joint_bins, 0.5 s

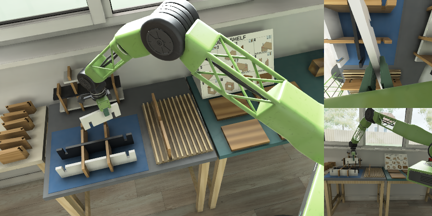R joints -5 59 77 0 45 -55, 1025 84 163, 0 -1 -100, 87 -49 0, 11. Torso joints 783. Base. Camera 340 558 1099, 39 -51 -76, -84 -54 -7

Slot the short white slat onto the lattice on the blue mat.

124 145 94 130 146 179 0 128 128 128 128
